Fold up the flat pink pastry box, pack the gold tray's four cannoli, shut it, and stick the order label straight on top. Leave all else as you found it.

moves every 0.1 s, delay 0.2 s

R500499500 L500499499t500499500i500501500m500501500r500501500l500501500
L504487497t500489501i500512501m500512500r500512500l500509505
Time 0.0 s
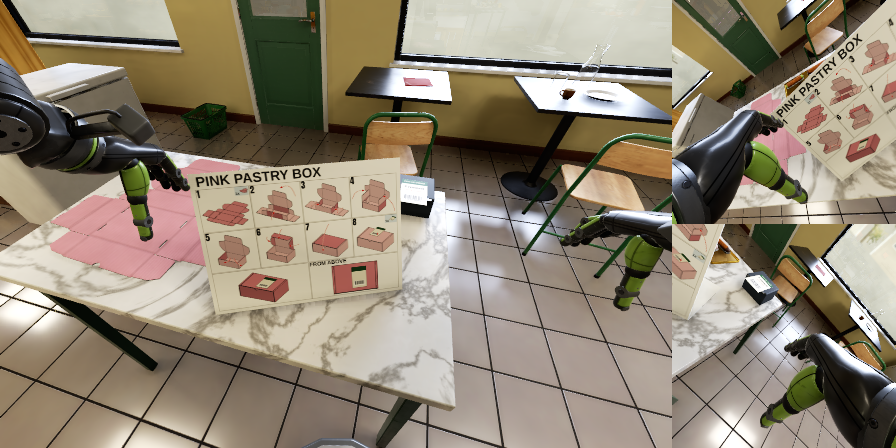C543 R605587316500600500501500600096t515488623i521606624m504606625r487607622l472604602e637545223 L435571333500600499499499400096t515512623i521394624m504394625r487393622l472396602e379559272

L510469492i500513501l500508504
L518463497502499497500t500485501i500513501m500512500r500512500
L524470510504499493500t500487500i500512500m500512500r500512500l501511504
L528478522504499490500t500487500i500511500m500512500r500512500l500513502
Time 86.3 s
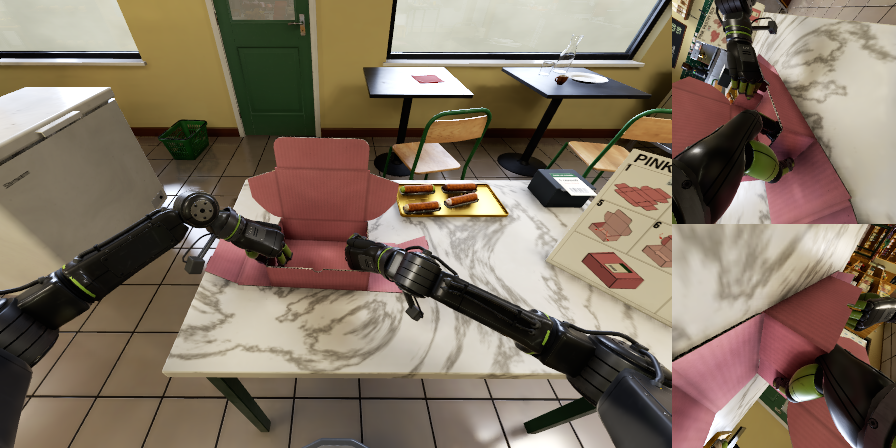C543 R523627365516537592405533503000t517538624i517550625m507545563r490543556l478541551e602605283 L465630352501597524400500505029t514475624i524431626m507432625r490458558l479460553e397588286

L499475501500501498500r500502503e496488502
L498470501499501498500i500501500r500501503l501500504
L494466502499500497500l501500502
L483468504497499494500r500500502
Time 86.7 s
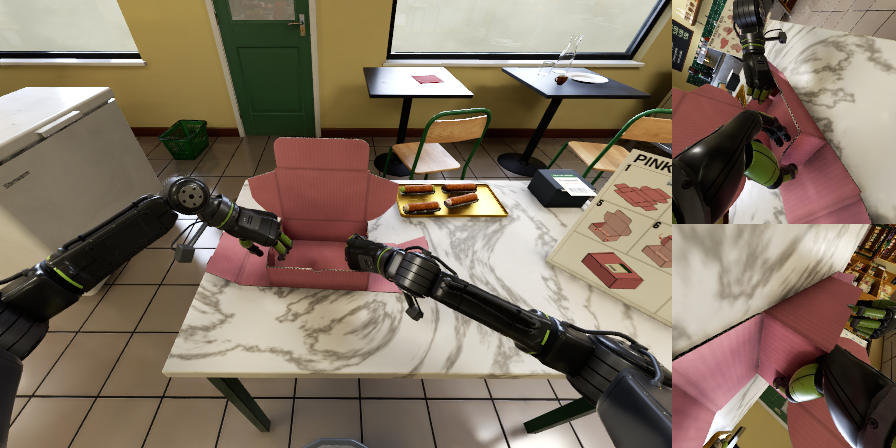C543 R523627365516536592406533503000t517538624i517550625m507545563r490543556l478541551e602605283 L464620353504597525400503505034t514478624i524428625m507429625r490461563l478461558e395584287

L471473507496499491500r500499501
L461478509496499488500r500499501
L457484510497499487500r500499501
L458494509499499486500
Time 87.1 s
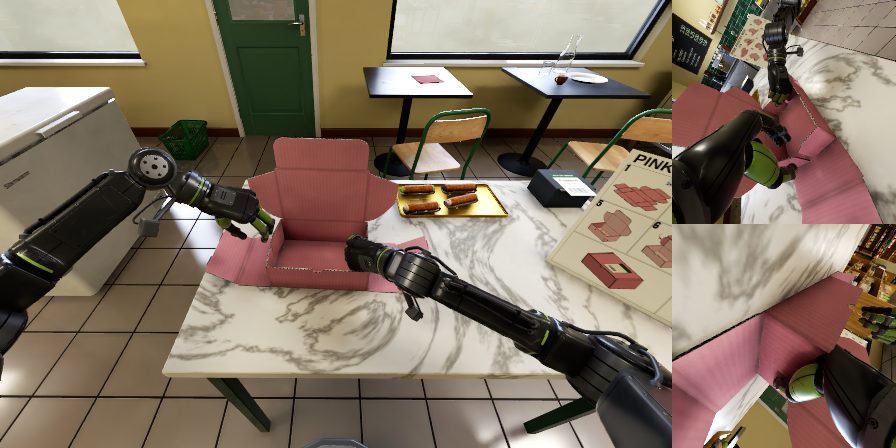C543 R523627365516537592406533503000t517538624i517550625m507545563r490543556l478541551e601605283 L452607355517596521402517504034t514478624i524429625m507429625r490460565l479461559e391580284

L461504507501500485500
L465512505504501484500
L468518504506502484500
L469521504507502485500
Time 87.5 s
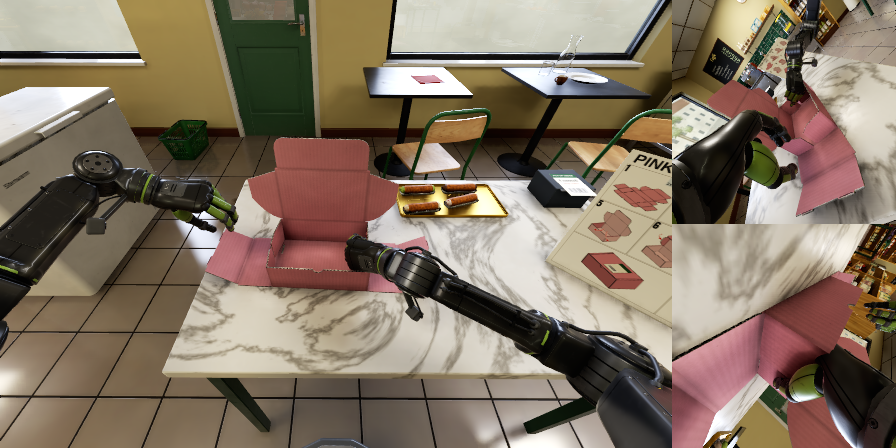C543 R523627365516537592406533503000t517538624i517550625m507545563r490543556l478541551e602605283 L435607358539589523408539504034t514478624i524429625m507429625r490460566l479461559e390584280

L471523504506502485500
L478531502504502490500
L487537501502501495500
L495525501
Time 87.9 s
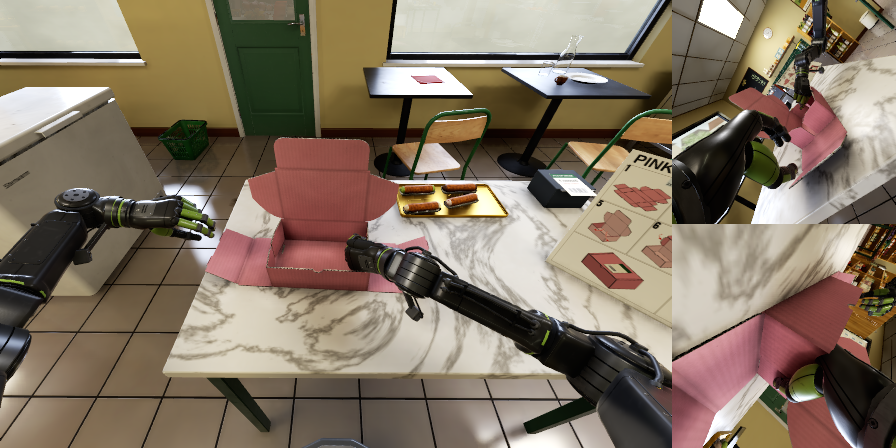C543 R523627365516536592406533503000t517538624i517550625m507545563r490543556l478541551e602605283 L423618360558576530419557511034t514478624i524429625m507429625r490460566l479461559e394590282

hold
L501500500500500501500
hold
hold
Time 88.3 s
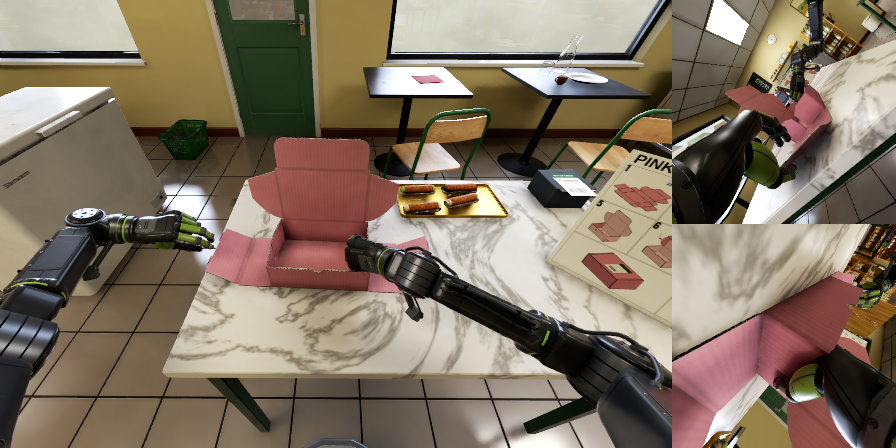C543 R523627365516536592406533503000t517538624i517550625m507545563r490543556l478541551e602605283 L421625360559575530420559512034t514478624i524429625m507429625r490460566l479461559e397591284

hold
hold
hold
L501499501
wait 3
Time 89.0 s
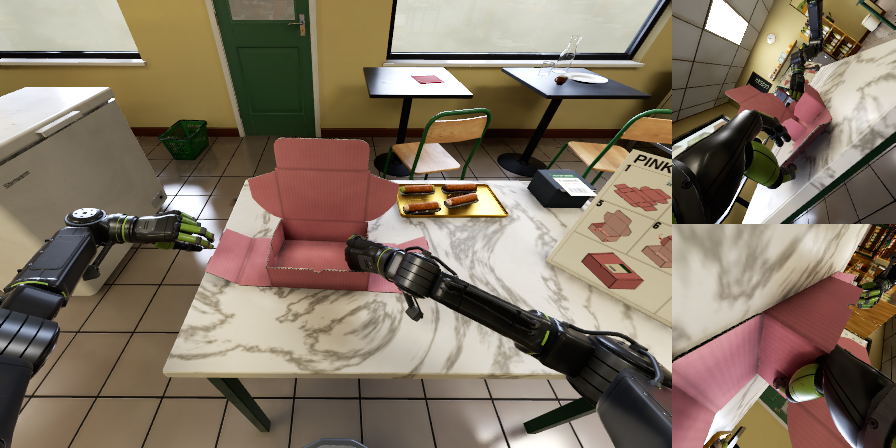C543 R523627365516536592406533503000t517538624i517550625m507545563r490543556l478541551e602605283 L421625360559575530420559512034t514478624i524429625m507429625r490460566l479461559e398591285

L513506499t501496500i500504500m500504500e498504496
L523513499e499509493
L523513498t500496500i500504500
L518509499t500497500i500504500m500504500
L510504499t500497500i500504500m500504500
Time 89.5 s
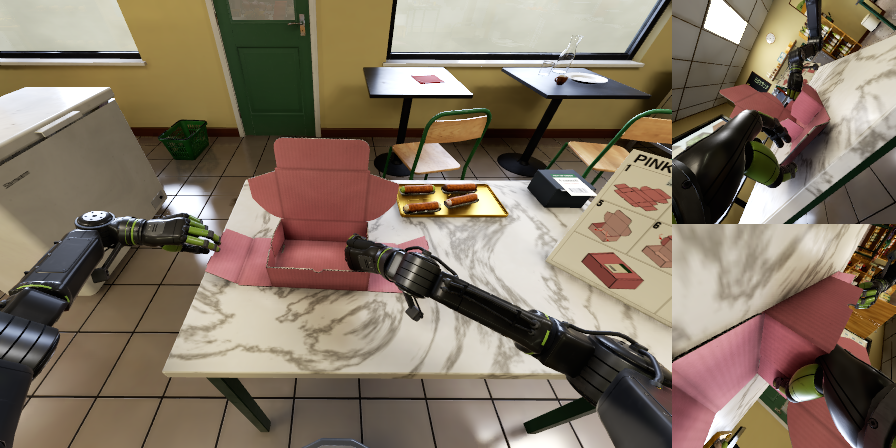C543 R523627365516537592406533503000t517538624i517550625m507545563r490543556l478541551e602605283 L427628360559575530420558512027t515474624i524432625m507432625r490460566l479461559e397594282

L505501500t500497500i500505500m500504500
L502498500t500497500i500505500m500504500
Lt500497500i500505500m500504500
L501498500t500497500i500505500m500504500
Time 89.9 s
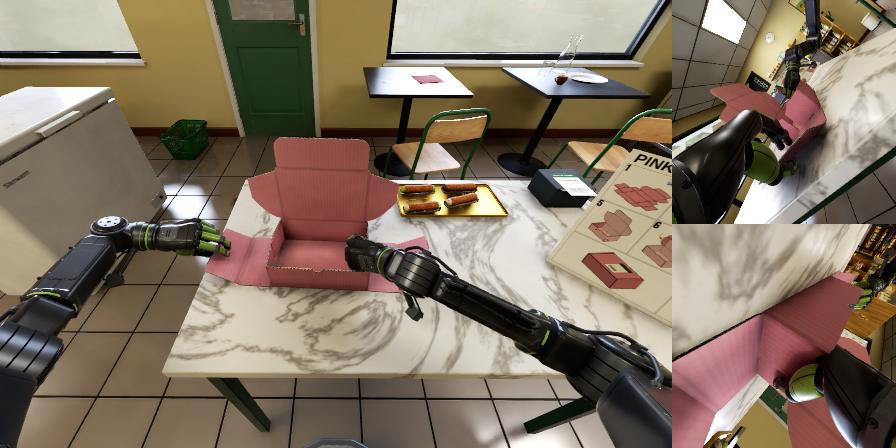C543 R523627365516537592406533503000t517538624i517550625m507545563r490543556l478541551e602605283 L431631360559575530420558512020t515472624i524437625m507436625r490460566l479461559e398595282

L501498500t500502500i500505500m500504500
Li500505500m500504500
L501498500i500505500m500504500
L502497500i500505500m500504500
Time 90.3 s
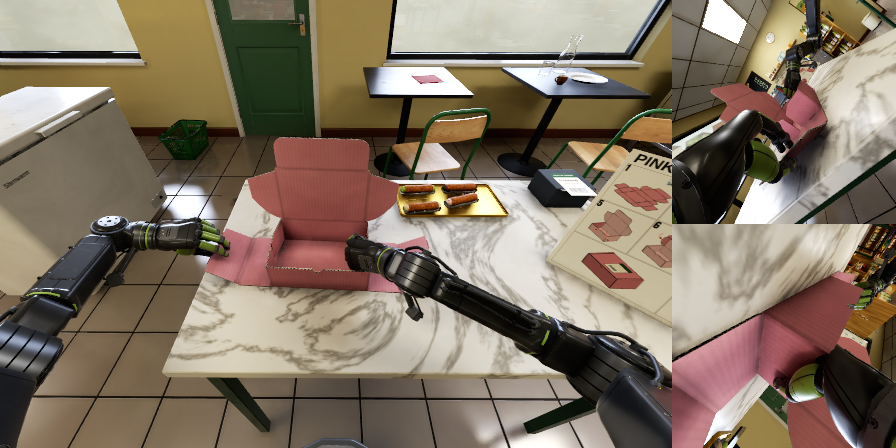C543 R523627365516537592406533503000t517538624i517550625m507545563r490543556l478541551e602605283 L431630360559575530420558512012t515470624i524444625m507441625r490460566l479461559e398595282

Lm500504500
Lm500504500
Lt500497500m499500500
Lt500491499i499504499m499502499r500500499l500500499
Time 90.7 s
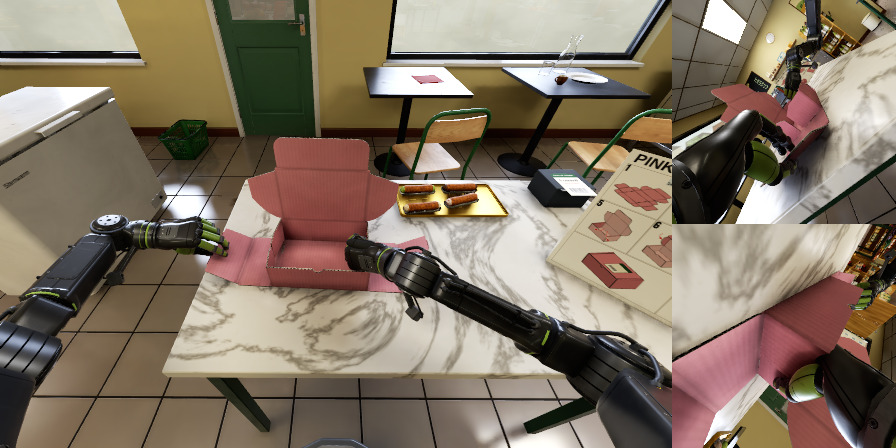C543 R523627365516537592406533503000t517538624i517550625m507545563r490543556l478541551e602605283 L431629360559575530420558512009t515472624i524449626m507446625r490460566l479461559e397595281

Lt500494500i500501500m500502500r499500500l500499500
Lt500498500i499501500m501500500
Lt501494498i498505498m500502499r500500499l500500499
L503496500499500503500t501487495i497508496m499504497r500500497l500500497
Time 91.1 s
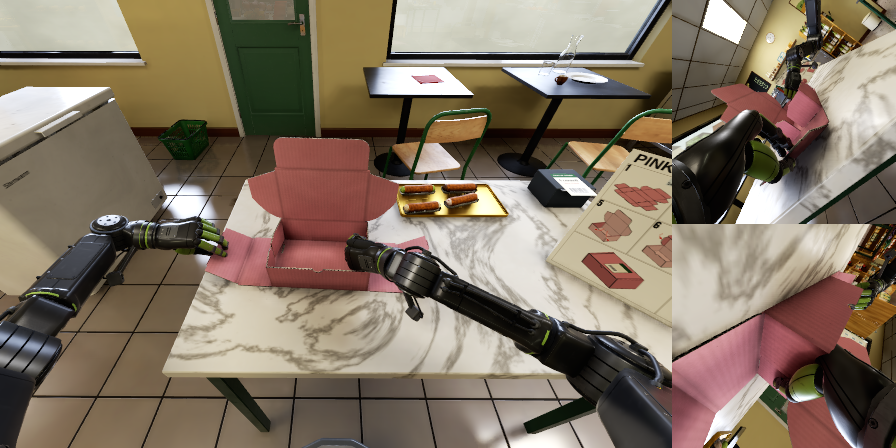C543 R523627365516537592406533503000t517538624i517550625m507545563r490543556l478541551e602605283 L431629360559575530420558512004t515468624i524449626m506449625r490460565l479461559e397595281

L507489500497501509500t502484495i498509496m499506497
L509483500494502514500r500500497l501499497
L511480501493502516500t501486496i497511496m500503499r500500497
L512479501493501517500m500504499l501499498
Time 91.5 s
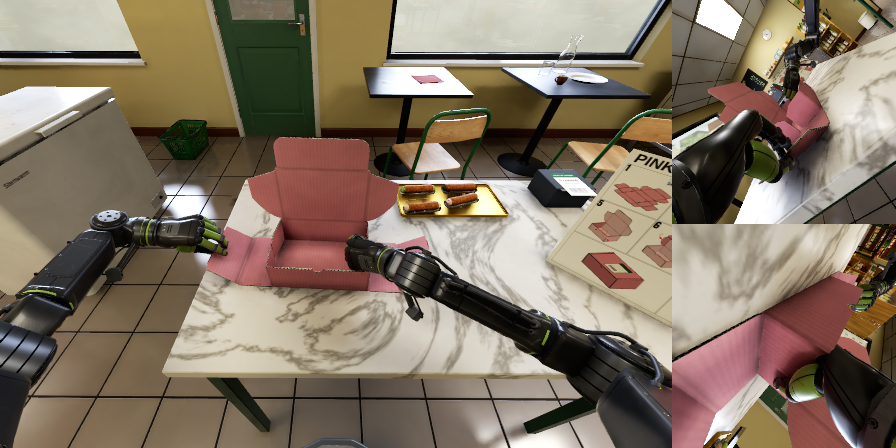C543 R523627365516537592406533503000t517538624i517550625m507545563r490543556l478541551e602605283 L433627360553581527415552511000t515465623i524450625m506452622r490460563l478461557e395591281

L515478500494501516500i496512495r500500497l500500498
L519476500495501515500
L525472499497500515500t501486495r500499497l500500498
L531471499498499515500t501485495i498509496l500499498e503480512
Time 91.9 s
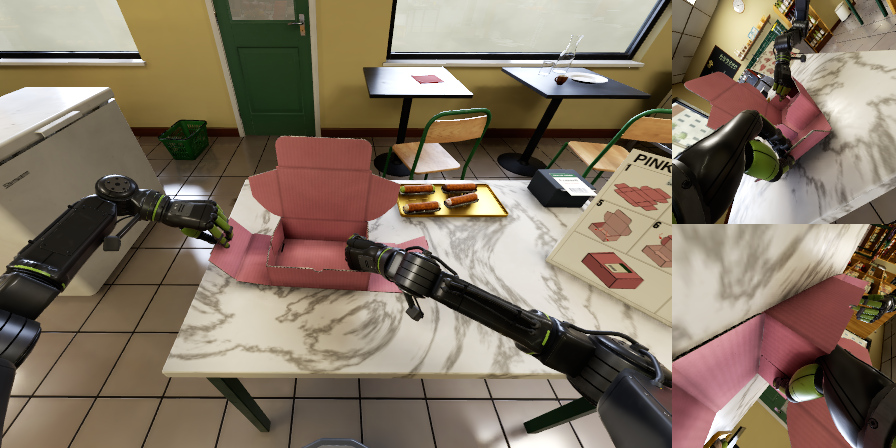C543 R523627365516536592406533503000t517538624i517550625m507545563r490543556l478541551e602605283 L438618360532593516405531508000t515465624i523451625m506452623r490460559l479460554e394584285

L536474498499498514500
L539479498500498513500i498508497m499505497r500499499l500499499
L541485497500499513500
L543489497501499512500
